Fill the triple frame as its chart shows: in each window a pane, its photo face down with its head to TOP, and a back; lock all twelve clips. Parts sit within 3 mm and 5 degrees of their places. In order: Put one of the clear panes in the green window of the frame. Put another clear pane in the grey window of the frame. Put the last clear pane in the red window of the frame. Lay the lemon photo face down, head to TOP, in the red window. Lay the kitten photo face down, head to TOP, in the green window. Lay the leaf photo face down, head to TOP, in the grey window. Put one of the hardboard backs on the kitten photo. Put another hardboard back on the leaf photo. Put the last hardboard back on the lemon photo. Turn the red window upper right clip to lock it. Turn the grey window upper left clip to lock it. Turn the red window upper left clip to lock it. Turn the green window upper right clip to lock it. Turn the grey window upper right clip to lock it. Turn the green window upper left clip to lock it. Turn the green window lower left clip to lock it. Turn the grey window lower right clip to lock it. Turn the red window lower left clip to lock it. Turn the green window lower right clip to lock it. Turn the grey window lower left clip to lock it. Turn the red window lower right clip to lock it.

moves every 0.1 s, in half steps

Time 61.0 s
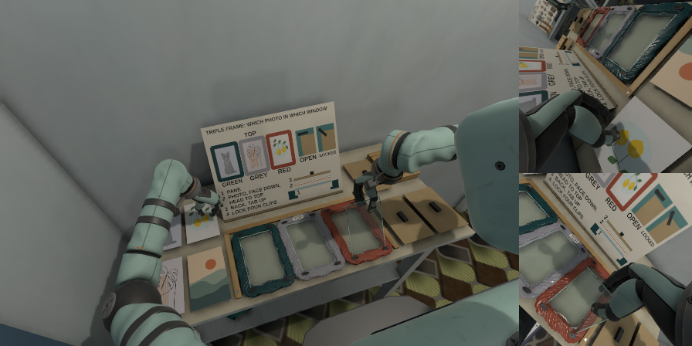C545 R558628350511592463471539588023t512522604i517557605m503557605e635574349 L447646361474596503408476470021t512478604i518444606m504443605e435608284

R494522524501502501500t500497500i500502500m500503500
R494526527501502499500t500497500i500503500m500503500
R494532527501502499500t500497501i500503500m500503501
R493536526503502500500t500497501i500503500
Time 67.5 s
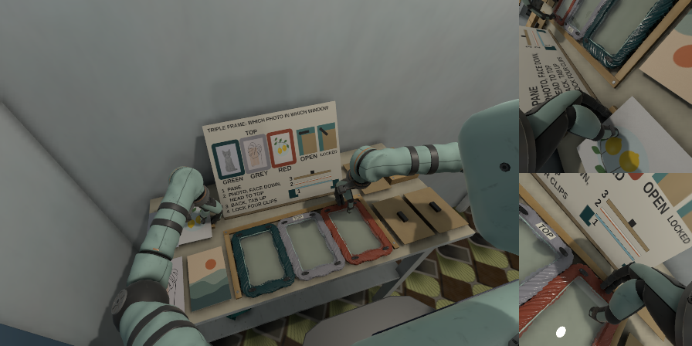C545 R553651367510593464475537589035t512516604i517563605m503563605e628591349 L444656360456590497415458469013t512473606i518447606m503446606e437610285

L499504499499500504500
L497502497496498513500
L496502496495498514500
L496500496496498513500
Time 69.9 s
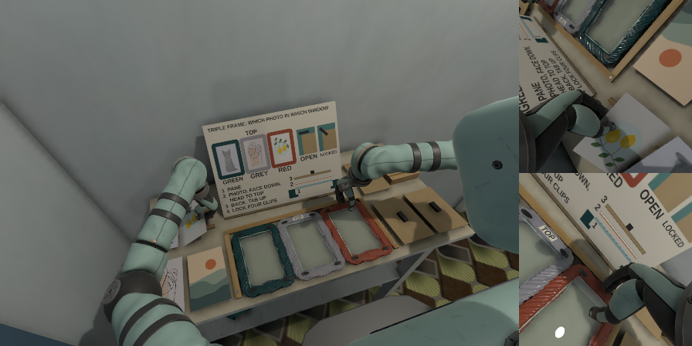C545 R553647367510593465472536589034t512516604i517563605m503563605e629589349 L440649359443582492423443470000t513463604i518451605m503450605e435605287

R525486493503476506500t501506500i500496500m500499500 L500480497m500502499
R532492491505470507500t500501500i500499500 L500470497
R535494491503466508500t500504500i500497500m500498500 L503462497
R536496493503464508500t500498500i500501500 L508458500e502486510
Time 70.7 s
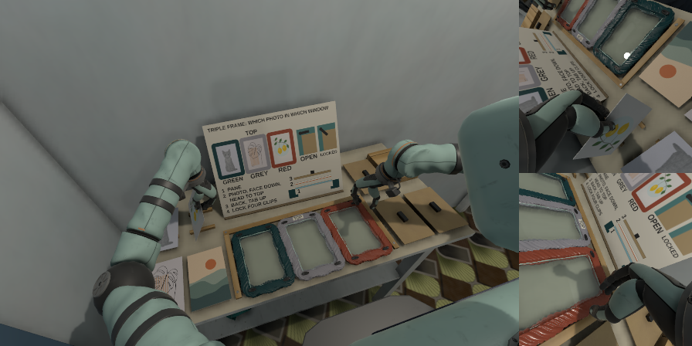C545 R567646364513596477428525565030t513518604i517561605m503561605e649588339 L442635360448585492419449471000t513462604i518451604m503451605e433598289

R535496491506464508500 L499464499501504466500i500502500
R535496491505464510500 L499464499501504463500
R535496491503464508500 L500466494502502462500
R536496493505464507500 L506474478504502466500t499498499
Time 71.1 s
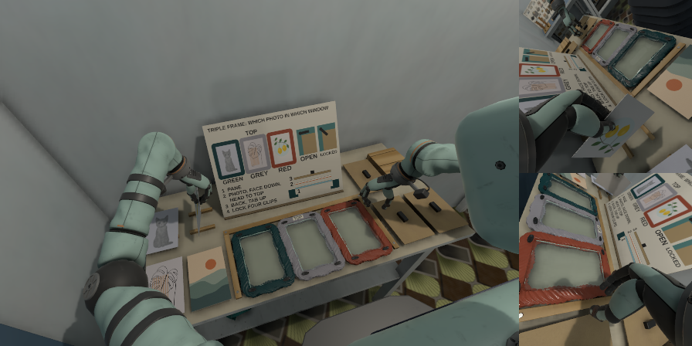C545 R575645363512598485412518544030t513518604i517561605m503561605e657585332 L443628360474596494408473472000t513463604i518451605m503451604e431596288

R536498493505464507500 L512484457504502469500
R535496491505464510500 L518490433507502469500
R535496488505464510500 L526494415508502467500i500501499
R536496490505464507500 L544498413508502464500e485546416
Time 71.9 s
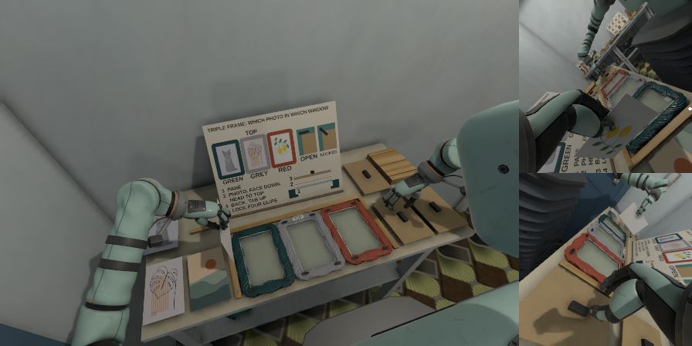C545 R590645360503600497400503491030t513518604i517561605m503561605e666581322 L466626336522597506406523475000t512463604i518452604m503451604e427612262

R532498494503468506500 L609504507503502481500e542552522
R524498495503474506500 L608504509503502481500i500502500e548552527
R515498495503484503500 L607502510505500483500e552548526
L605502509505500483500t500497499e557546527
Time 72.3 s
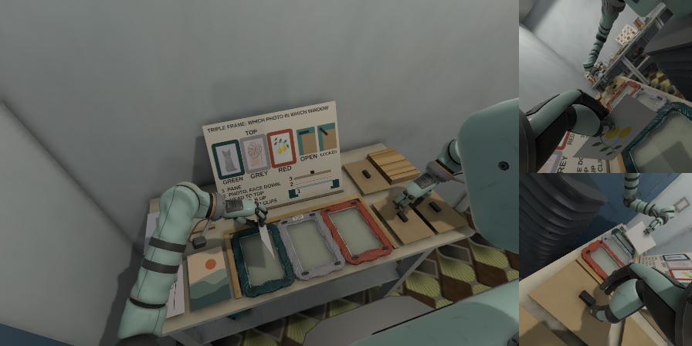C545 R596645360499600500404500472030t513518604i517561605m503561605e668581320 L490627338534593509410536477000t512462604i518452605m503451604e437622267

R501496496500498500500 L605502509505500483500m500502500e561546525
R500498497 L607504510505500483500e566546525
L607504510505500483500e571542523
L607502510506502484500i500502499e575538522
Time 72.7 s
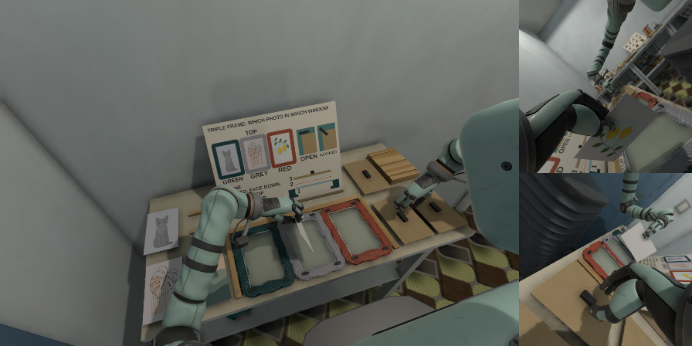C545 R596645360499600500404499471030t513518604i517561605m503561605e667581320 L513628341546588511415547478000t512462604i518452605m503452605e450632272

L608502509506502484500e579536520
L605502509505500483500e581534514
L605502509505498483500
L602502509506500484500e569516514
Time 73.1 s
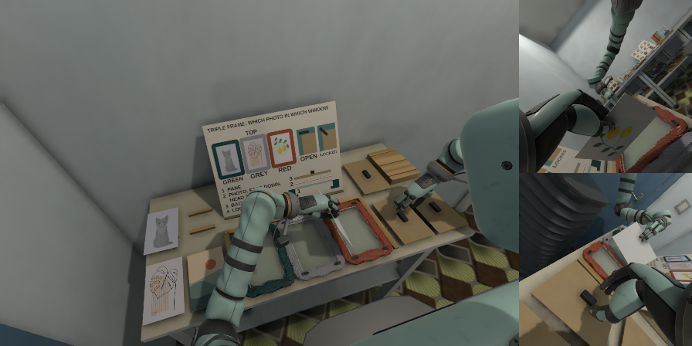C545 R596645360499600500404499471030t513518604i517561605m503561605e667581320 L537629344557581513421558480000t512462604i518452604m503452605e468639276

L595502508505500486500e541502518
L571502505505500488500e516496518
L541500502504500493500e504494514
L520498499e500496508
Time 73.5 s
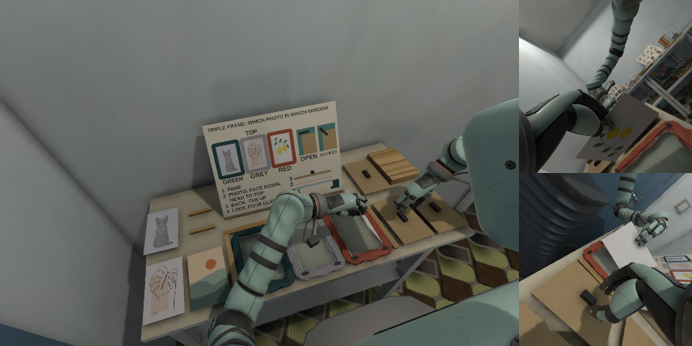C545 R596645360499600500404499471030t513518604i517561605m503561605e667581320 L553629346563576515426565483000t512462604i518452604m503452605e473638280

hold
hold
hold
hold
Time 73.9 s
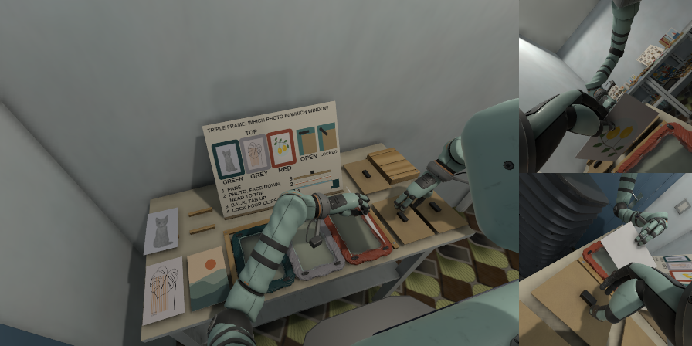C545 R596645360499600500404499471030t513518604i517561605m503561605e667581320 L554629346564576515426565483000t512462604i518452604m503452605e473638280

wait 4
R497496497 L497498497
hold
hold
hold
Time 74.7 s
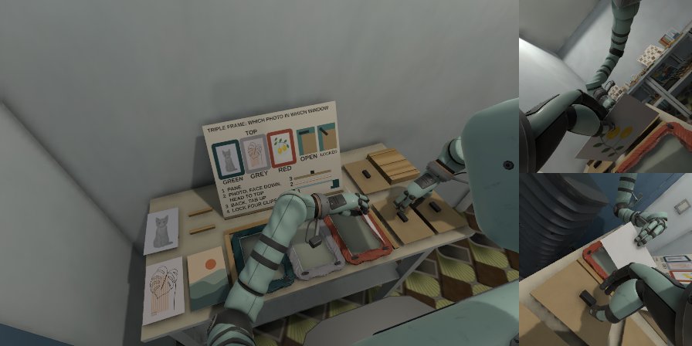C545 R596645360499600500404499471030t513518604i517561605m503561605e667581320 L554630346564576515426565483000t512462604i518452604m503452605e473638280

L500510497504494501500e493502493
L501522499507490501500e488504486
L501526496509490502500e498510479
L501526496509490502500e509514476
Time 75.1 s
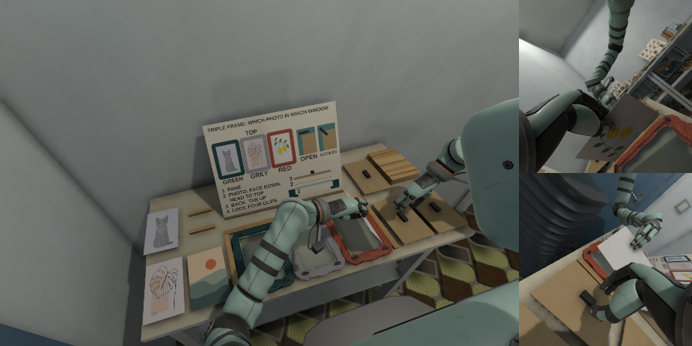C545 R596645360499600500404499471030t513518604i517561605m503561605e667581320 L554634346562576522427565481000t512462604i518452604m503452605e471639277

L501520496
L499514499501498501500
L497508503
L497502506501498501500
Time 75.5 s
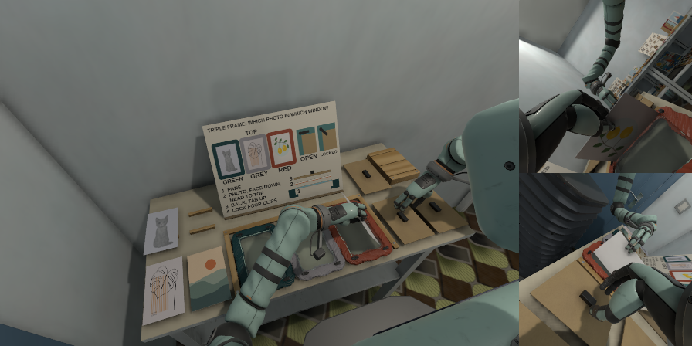C545 R596645360499600500404499471030t513518604i517561605m503561605e667581320 L555638346560576525427565481000t512462604i518452604m503452605e473641275

L503504497507496501500
L509508490511492502500e503508484
L511504491e496500496
L510498495e493494507
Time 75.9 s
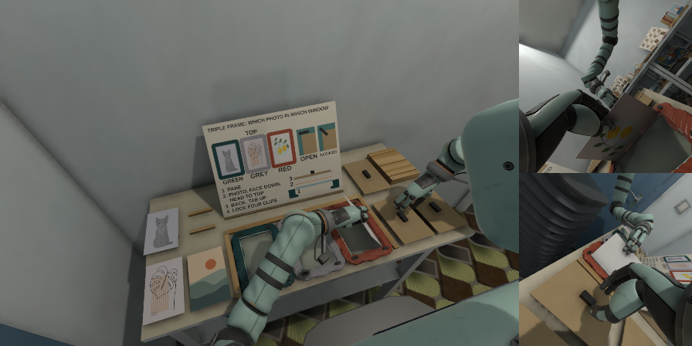C545 R596645359499600500404499471030t513518604i517561605m503561605e667581320 L556640346558575532426565481000t512462604i518452604m503452605e473642273

L510498501
L510498501t501497499
L506496500t500499500i500501500m500501500
L503498500t500501500i500499500m500499500
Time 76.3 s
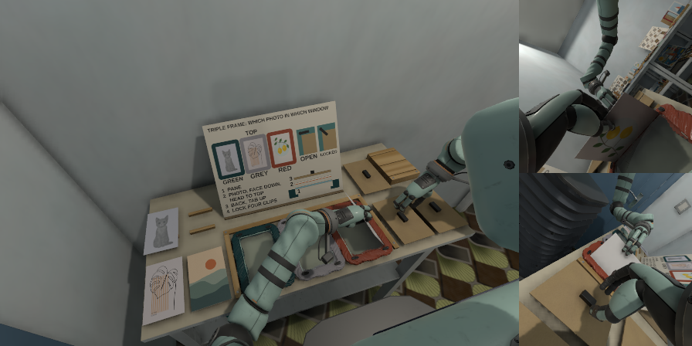C545 R596645360499600500404499471030t513518604i517561605m503561605e667581320 L558640347558575532426565481000t512462604i518452604m503452605e473641274

L501500499t500502500i500498500m500498500
L501500499t500502500i500498500m500497500
L501500499t500503500i500497500m500497500
Lt500508500i500494500m500494500
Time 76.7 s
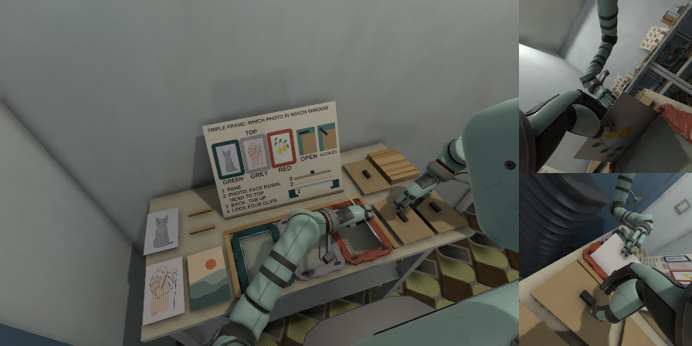C545 R596645360499600500404499471030t513518604i517561605m503561605e667581320 L559640347558575532426565481003t512465604i518450605m503449605e474641274

Lt500510500i500494500
Lt500509500i500496501m500498500
Li500499501
Li500501500
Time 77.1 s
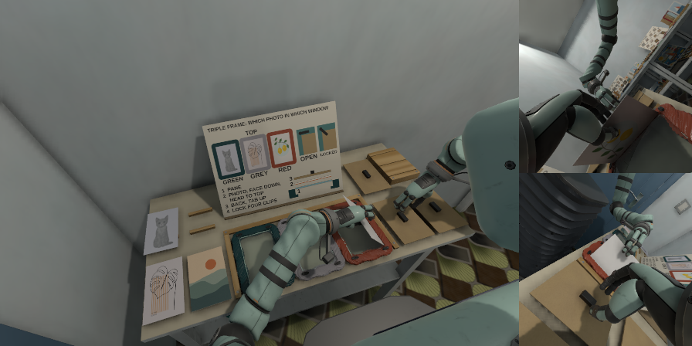C545 R596645360499600500404499471030t513518604i517561605m503561605e667581320 L559640347558575532426565481017t512474604i518444605m503445605e474641274

Li500502500
Li500501500
Lt500503500i500499500m500498500
L497498497496502504500
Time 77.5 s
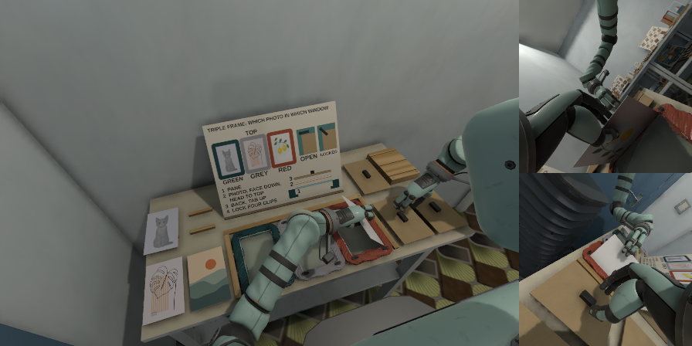C545 R596645360499600500404499471030t513518604i517561605m503561605e667581320 L559640347558575531426565481018t512476604i518445605m503445605e474641274

L494500497492502509500t501503500i500497500m500497500
L490502496491502513500t501503500
L488502495491502513500i500497500m500497500
L487506494491504510500t500503500i500497500m500497500
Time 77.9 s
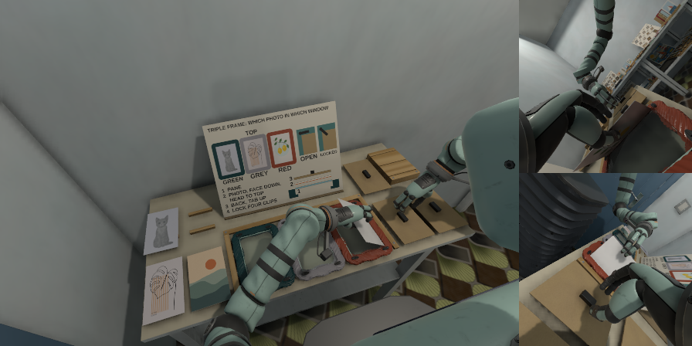C545 R596645360499600500404499471030t513518604i517561605m503561605e667581320 L557642346551582525420556478025t513479604i518442605m503442605e471639278

L484508494491504510500
L486512495491502513500t500503500i500497500m500497500
L489516498491502513500t500503500i500497500
L491520498491502510500t500504500i500497500m500497500
